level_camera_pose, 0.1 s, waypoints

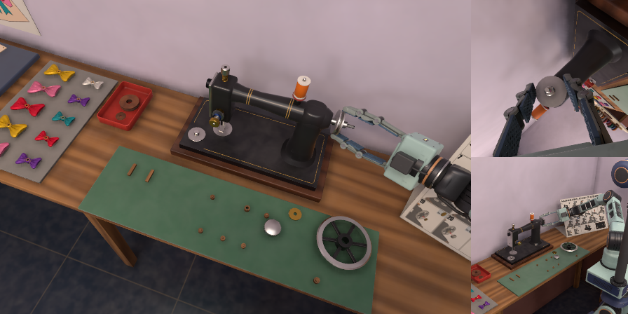R 284 562 457, -66 22 72, -21 86 -46, 53. Base. Camera 750, 5 84 54, 100 -6 0
R571640364434522572479586454053 B500500500

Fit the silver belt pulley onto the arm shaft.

R570640365434522572479586454043
